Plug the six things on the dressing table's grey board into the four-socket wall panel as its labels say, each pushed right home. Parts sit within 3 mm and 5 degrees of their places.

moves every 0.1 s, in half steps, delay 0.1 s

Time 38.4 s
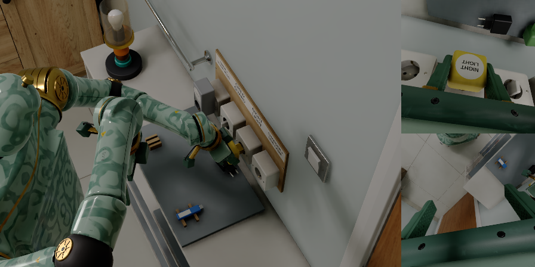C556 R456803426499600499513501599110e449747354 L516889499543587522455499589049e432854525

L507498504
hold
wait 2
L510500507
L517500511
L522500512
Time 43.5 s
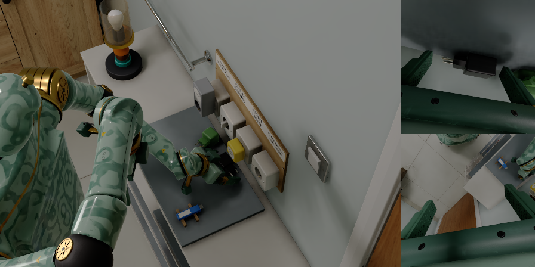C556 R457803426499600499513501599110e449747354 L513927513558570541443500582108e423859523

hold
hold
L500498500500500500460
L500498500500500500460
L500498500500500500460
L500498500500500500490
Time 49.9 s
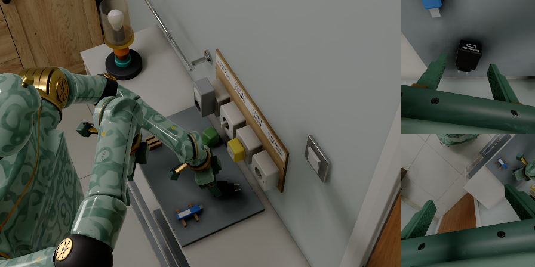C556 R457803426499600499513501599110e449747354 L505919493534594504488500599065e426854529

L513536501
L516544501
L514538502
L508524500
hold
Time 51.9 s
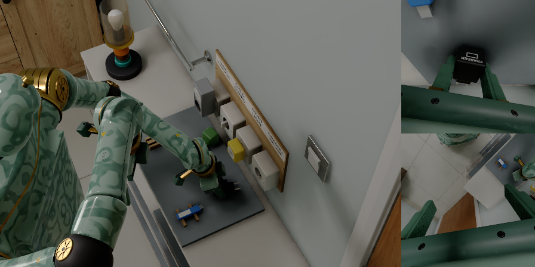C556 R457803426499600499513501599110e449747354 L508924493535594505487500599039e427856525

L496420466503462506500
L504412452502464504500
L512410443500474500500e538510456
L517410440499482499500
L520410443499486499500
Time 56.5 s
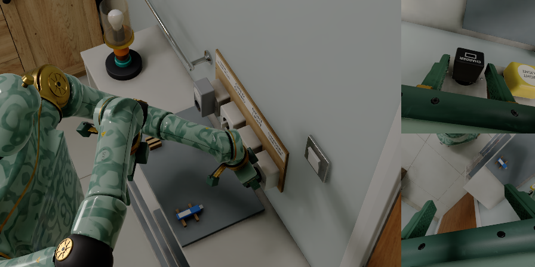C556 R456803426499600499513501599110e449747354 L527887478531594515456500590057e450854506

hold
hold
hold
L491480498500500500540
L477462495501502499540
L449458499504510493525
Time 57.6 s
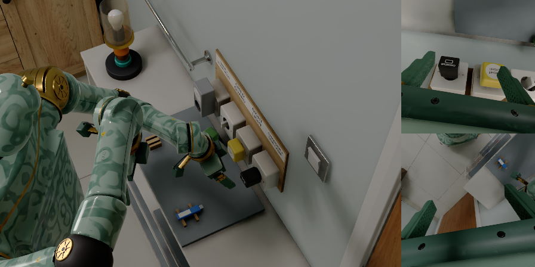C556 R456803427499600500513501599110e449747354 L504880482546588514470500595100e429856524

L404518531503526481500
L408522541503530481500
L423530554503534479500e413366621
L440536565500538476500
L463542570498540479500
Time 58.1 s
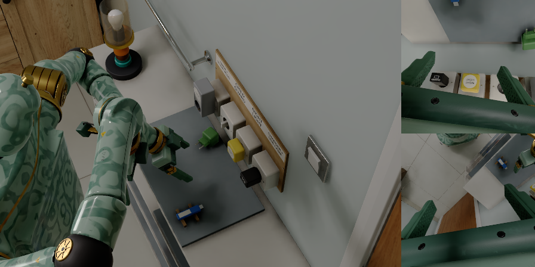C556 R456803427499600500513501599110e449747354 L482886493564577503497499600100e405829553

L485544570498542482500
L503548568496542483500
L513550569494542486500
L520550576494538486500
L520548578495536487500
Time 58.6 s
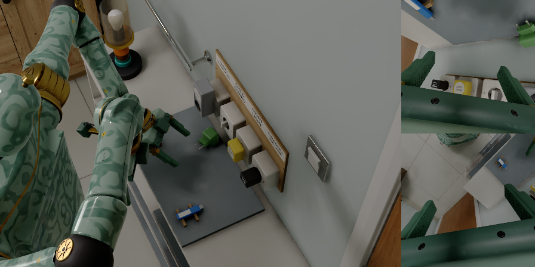C556 R457804426499600500513501599110e449747354 L482898512572565474534500594100e400813558

L522550577495536487500e414622448
L522550577494536489500e471618443
L524546571491536489500
L523544570491534489500
L520540564493530490500
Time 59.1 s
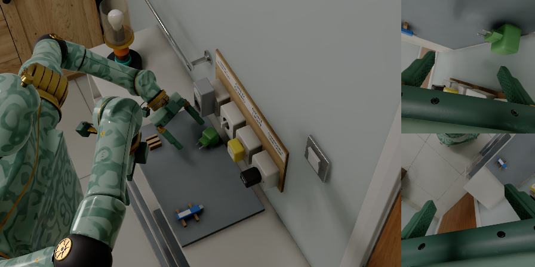C556 R456803426499600500513501599110e449747354 L488911533565555448563500578100e397840546

L513530550495522493500
L510518536496514496500
L505506518499506499500
hold
hold
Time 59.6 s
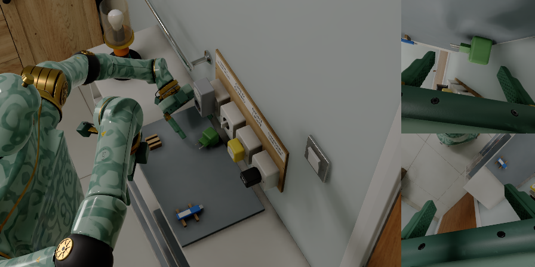C556 R457803426499600499513501599110e449747354 L491917542559549436574499568100e413845542

hold
L511510488
L523520475
L530524468
L530526465
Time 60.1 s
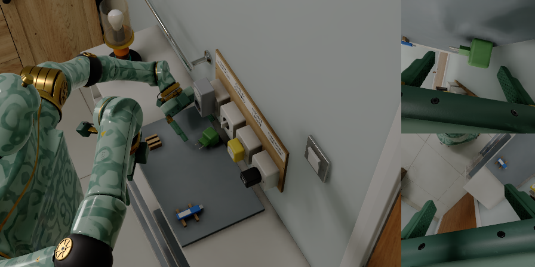C556 R456803426499600499513501599110e449747354 L494920539559550436574499568100e417847539

L527524468
L523520475
L514510485
hold
hold
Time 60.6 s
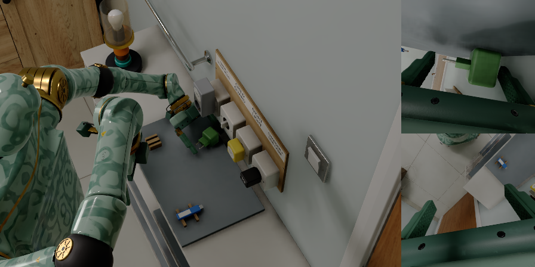C556 R457803426499600499513501599110e449747354 L499925532559550436574500568100e422850535

hold
L500500500500500500460
L500500500500500500460
L500498500500500500460
L500498500500500500490
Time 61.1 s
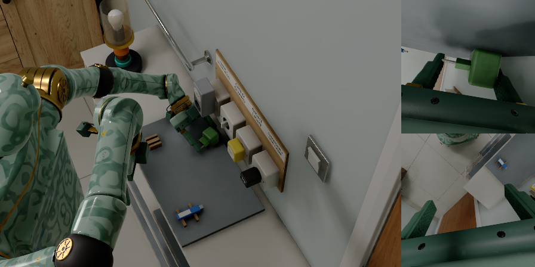C556 R457803426499600499513501599110e449747354 L499925532559550436574500568072e422850535

L500498500500500500490
L499500499500500500490
hold
hold
hold
L500498500
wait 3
L497480500500498500500
L494462500500492500500
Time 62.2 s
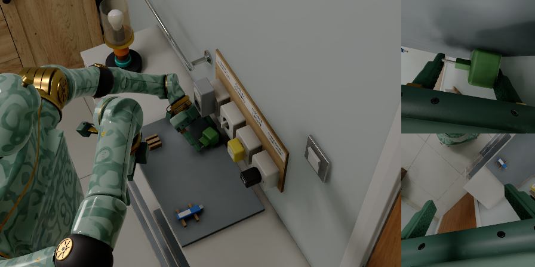C556 R457803426499600499513501599110e449747354 L499924532559550437573500568072e420850536

L486460503500472500500
L478468504500450500500
L472478507500436500500
L469486510499430499500
L469494513499428499500
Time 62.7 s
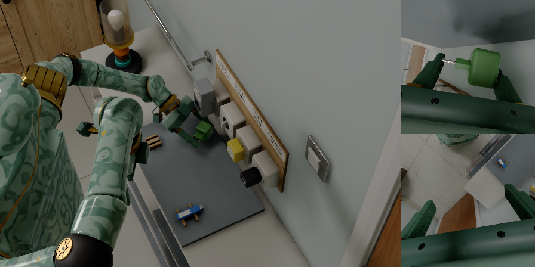C556 R456803426499600499513501599110e449747354 L494916534578551464542500591072e391846540

L471496514500428500500
L477498514501426499500
L482500514501426499500e479522473
L489504512501428499500e492544452
L495506512501428499500
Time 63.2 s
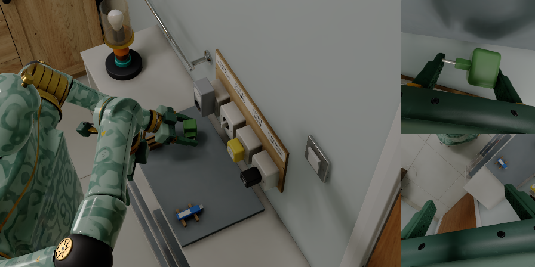C556 R456803426499600499513501599110e449747354 L488916538584550520477500597072e380851533

L502510510501428501500
L507512510501430501500
L509516505501434501500e553572380
L506522503503444500500e562552397
L506530500503462500500
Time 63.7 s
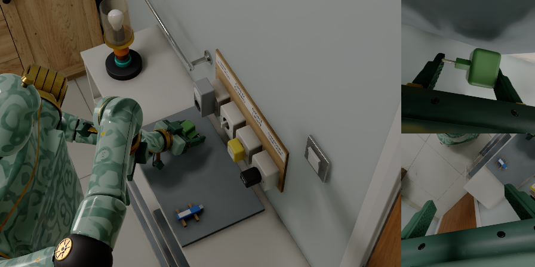C556 R456803426499600499513501599110e449747354 L487919541560550562428500569072e386867510

L504534498500482500500
L503524497
hold
L501500499500500500500
hold
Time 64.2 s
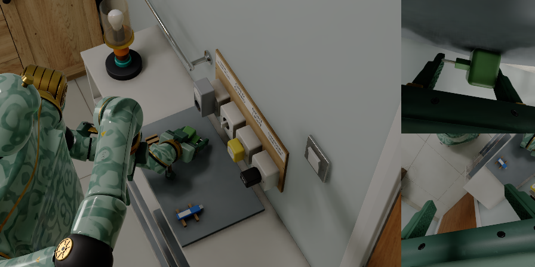C556 R456803426499600499513501599110e449747354 L488925541547550573416500555072e394871500

L501500499500500500528
hold
hold
hold
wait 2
L488488484500500500468
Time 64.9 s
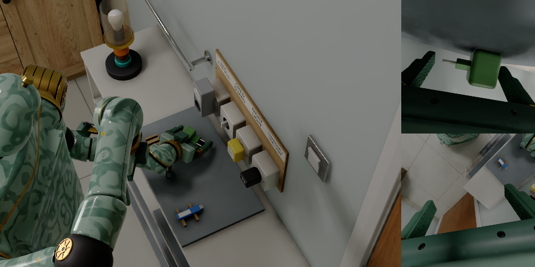C556 R456803426499600500513501599110e449747354 L488925540547550573416500555100e394871500

L476476467500502500500
L461466456497518503500
L453466460493538505500e410464556
L458480481493558507500e414436614
L469498504491570510500e444410652
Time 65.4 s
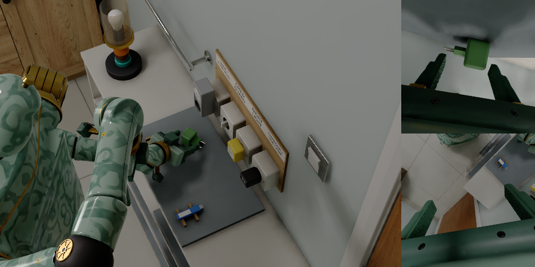C556 R456803426499600500513500599110e449747354 L480918532558553561428500569068e377864509

L475506515491576513500e476388668
L478504518492576517500
L481500518494574521500
L487494520495574523500
L494486524500572527500
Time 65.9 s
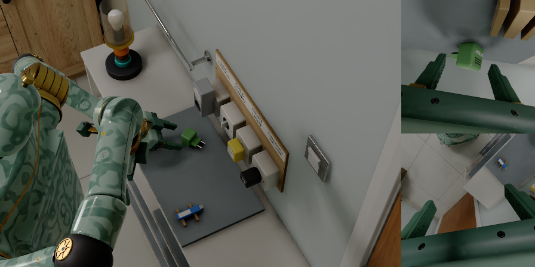C556 R456803426499600500513501599110e449747354 L474918536574566510487499599068e381833547

L501480528504572531500
L510474531507570534500
L514474526510564531500
L515488516509544522500
L512500511508524512500
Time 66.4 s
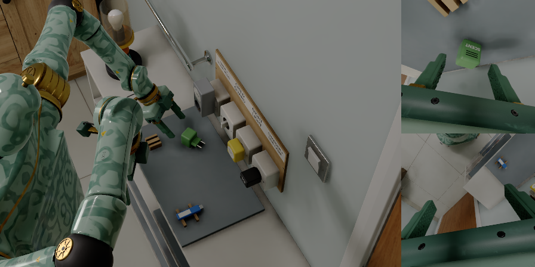C556 R457803427499600499513501599110e449747354 L476913542549583475547499588068e412806559

L512504508506512505500
L504508504503508506500
hold
L500500500501502501500
hold
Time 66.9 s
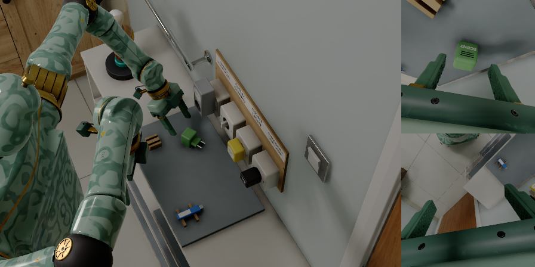C556 R457803427499600499513501599110e449747354 L478915543542586473555499584068e415807559

L500498500
hold
L503506497
L511520488500502500500
L520534481
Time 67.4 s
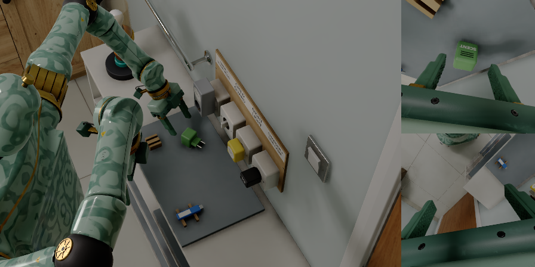C556 R456803426499600499513501599110e449747354 L479916542542587473555499583068e414810558

L525544479500502500500
L523544481
L521540484
L515528489
L506512497
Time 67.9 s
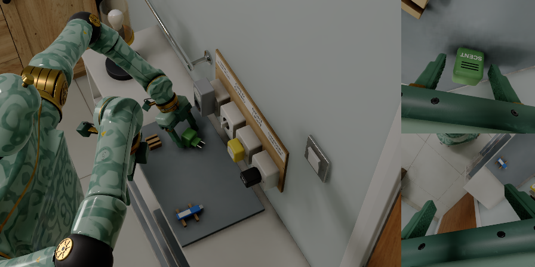C556 R457803426499600499513501599110e449747354 L485927537542587472557499582068e416823554

L500502500
hold
hold
L500498500500502500460
L500500500500502500460
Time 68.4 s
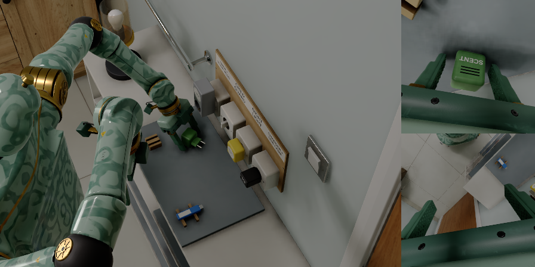C556 R456803426499600499513501599110e449747354 L485928537542587472557499582067e416824554

L499500499500500500460
L499500499500500500490
L500500500500500500490
L500500500500500500490
hold
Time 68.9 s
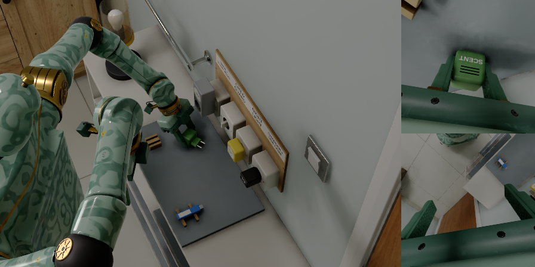C556 R456803426499600499513501599110e449747354 L485927537542587472557499582041e416824554

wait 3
L499482499499498499500
L494460497499496499500
L481436494498486496500
L471428481494476492500
L475440477493478490500
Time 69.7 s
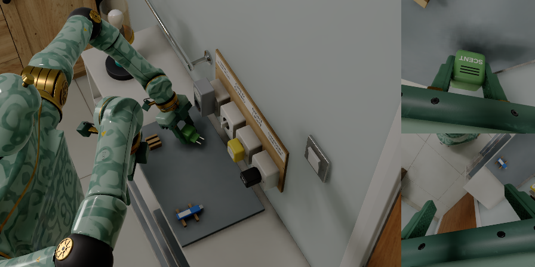C556 R457803427499600499513501599110e449747354 L483918536546585474551499586041e416809558

L482466487496482496500
L487480493499482499500
L491482495501482499500
L488480495503482500500
Re500500500 L487480493500482500500e493482502
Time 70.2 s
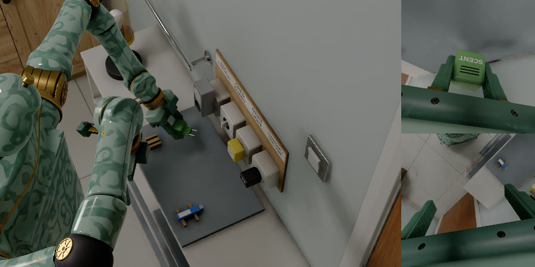C556 R457803427499600499513501599110e449747354 L478910534553583481535499594041e417800559

L487480493499484499500
L491468492497472497500
L488454492499452501500
L487446493500436506500
L488442492502432507500
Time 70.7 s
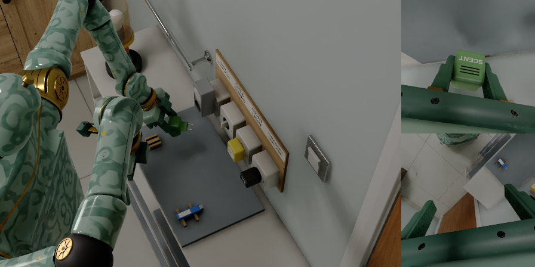C556 R456803427499600499513501599110e449747354 L476901532556583497506500600041e414794560

L496448496499436507500
L504456501499444507500
L514468508499458504500
L523482510500476503500
L525492512499490501500
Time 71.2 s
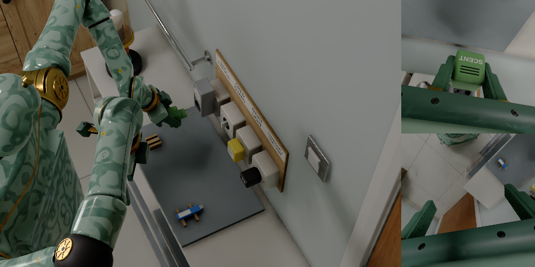C556 R456803426499600499513501599110e449747354 L476889532547586522458500591041e415793560

L514498508
hold
hold
hold
L510500504
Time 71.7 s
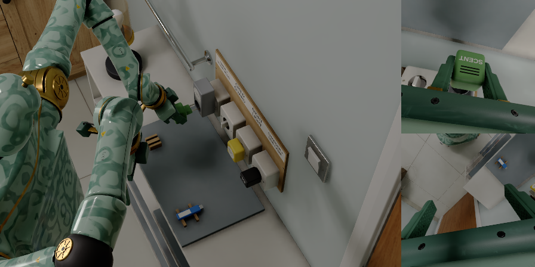C556 R456803426499600499513501599110e449747354 L479889533546586522456500590041e415793560

L522500509501500501500
L522498509
L517498508
L514498508
L513498507
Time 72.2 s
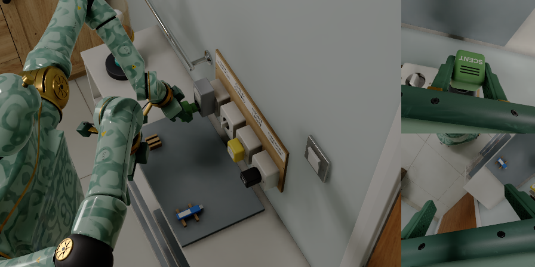C556 R457803426499600499513501599110e449747354 L484889536545586523456500590041e416795559

L513498507
L513498507
hold
L506498503
hold
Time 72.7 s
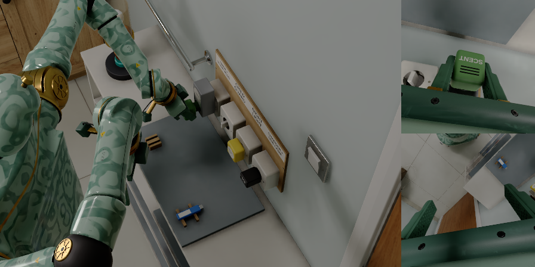C556 R456803426499600500513501599110e449747354 L486889537545586523455500590041e417796559

hold
L512498505
L519498509
L525498512
L522498512
L528498514
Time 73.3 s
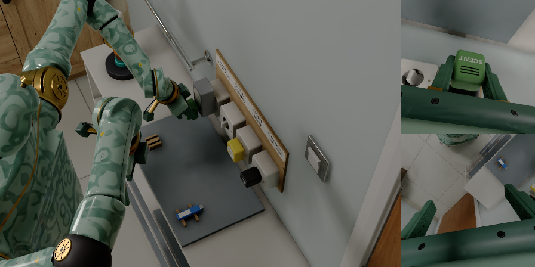C556 R456803426499600500513500599110e449747354 L487889537544587522456500590041e417797559

L532498518
hold
L525500515
hold
hold
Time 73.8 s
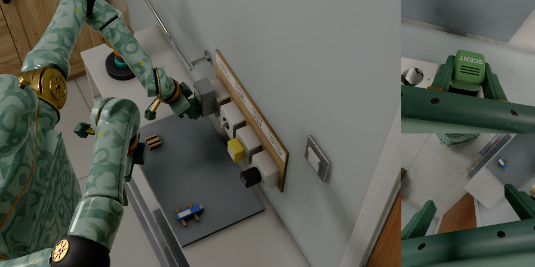C556 R455803426500600500513500599110e449747354 L488889538544587522456500590041e417797559

L517500511
L509500505
L503500503
L497498497
L497498497
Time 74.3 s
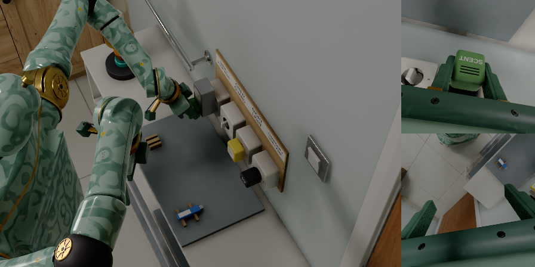C556 R457803426499600499513501599110e449747354 L488889538545586522456500590041e417797559

L497498497
hold
hold
L497498497500500500519
hold
hold
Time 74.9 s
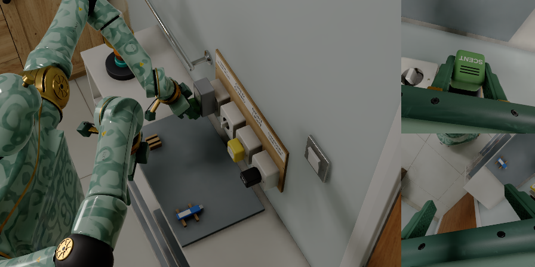C556 R457803427499600499513501599110e449747354 L488889538545586522456500590060e417797559

hold
hold
hold
L490482496
L478466488
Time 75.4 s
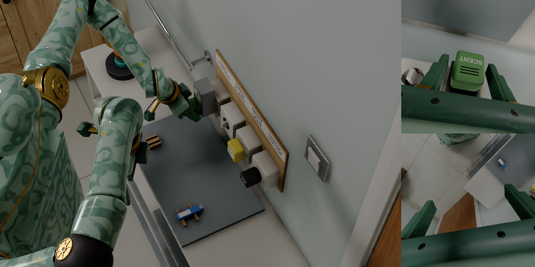C556 R457803427499600499513501599110e449747354 L487888537545586523456500590060e417795559

L459464471
L444476454
L441512446500498500500
L444546443
L449564440
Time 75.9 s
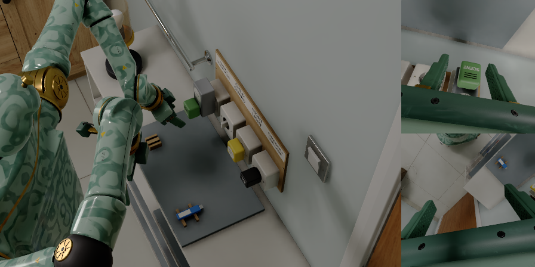C556 R456803426499600499513501599110e449747354 L474887526545586523455500589060e416795560

L453564438501498499500
L462562432
L468560425500500497500
L484554417500500497500
L498548414501500496500e522608452
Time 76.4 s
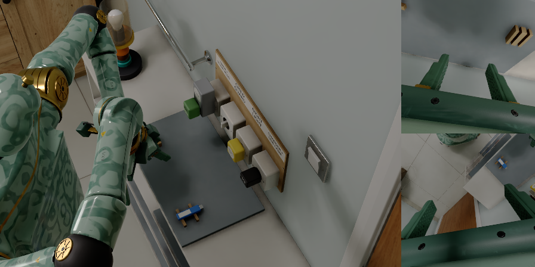C556 R456803426499600499513501599110e449747354 L465904507547585524454500589060e421821554

L515540410503500497500e526604442
L526532410504502496500e525598434
L533528408503502494500e525590428
L536526411503502494500e525578425
L540524412503502494500e526570421
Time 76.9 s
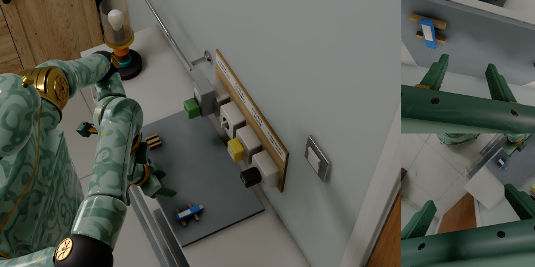C556 R456803426499600499513501599110e449747354 L472913483550582526455500589060e427847536

L539524419503502494500e525556422
L533526446
L526524475
L514516494499500499500
hold
